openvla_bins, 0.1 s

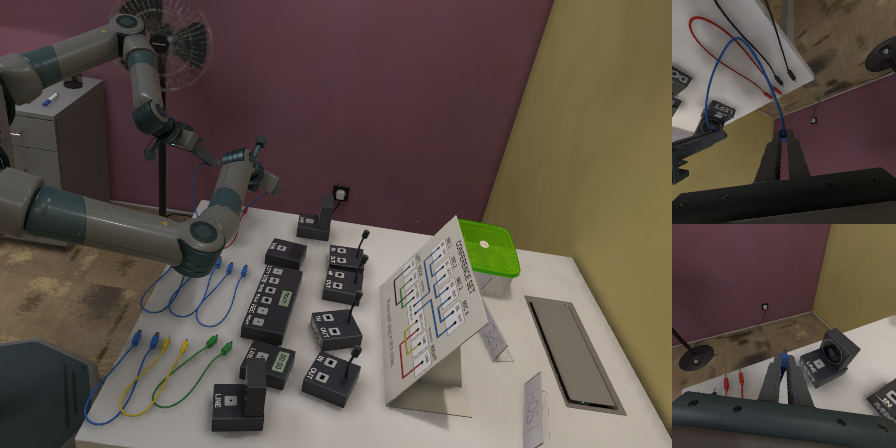R -179 -108 1707, 27 18 95, 82 47 -32, 11. L -374 -190 1714, 43 34 84, -80 -29 53, 11. Base. Camera 949, 15 -85 -51

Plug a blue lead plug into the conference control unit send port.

129 124 109 130 128 156 0 132 111 120 103 119 118 0 128 128 128
